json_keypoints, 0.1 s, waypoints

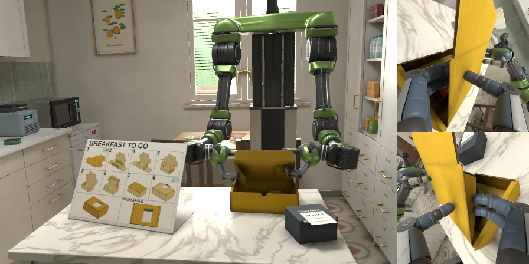R 561 -97 988, 31 82 -47, 57 -56 -60, 29, tips 0 -23 129, 12 24 130, -12 23 131. L 571 44 1010, 32 -87 -37, -58 -49 65, 5, tips 0 10 127, 12 -11 130, -12 -13 130. Base. Camera 1839 40 1381, -96 -23 -18, -23 97 -4
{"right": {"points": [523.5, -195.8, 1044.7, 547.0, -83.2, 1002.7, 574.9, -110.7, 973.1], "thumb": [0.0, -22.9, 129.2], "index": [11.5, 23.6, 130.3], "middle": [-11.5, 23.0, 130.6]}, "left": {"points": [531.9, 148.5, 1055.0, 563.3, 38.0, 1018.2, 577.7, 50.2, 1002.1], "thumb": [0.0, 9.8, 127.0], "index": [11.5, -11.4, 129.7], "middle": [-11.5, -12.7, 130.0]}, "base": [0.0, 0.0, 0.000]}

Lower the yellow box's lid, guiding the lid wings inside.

{"right": {"points": [523.4, -190.8, 1055.9, 549.5, -77.2, 1011.1, 585.9, -121.8, 972.6], "thumb": [0.0, -33.1, 129.1], "index": [11.5, 31.6, 130.3], "middle": [-11.5, 35.2, 129.7]}, "left": {"points": [531.2, 146.9, 1054.8, 564.2, 37.9, 1015.7, 575.7, 47.9, 1002.7], "thumb": [0.0, 3.0, 123.8], "index": [11.5, -5.9, 125.9], "middle": [-11.5, -5.5, 126.5]}, "base": [0.3, 0.0, 0.000]}
